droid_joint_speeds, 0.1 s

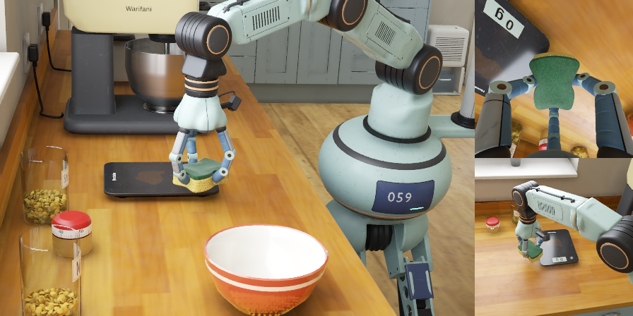R joints 55 51 46 7 78 -65, 377 -540 75, -1 0 -100, 99 17 -1, 49, tips 0 -32 146, 29 17 147, -28 16 146. Torso joints 253. Camera 1709 -706 590, -93 16 -34, 16 99 5

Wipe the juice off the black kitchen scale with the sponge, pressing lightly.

[-0.35, 0.17, -0.37, -0.04, 0.16, 0.38, 0.76, 0.000, 0.000, 0.000, 0.000, 0.000, 0.000, 0.000, 0.000, 0.000, 0.000]
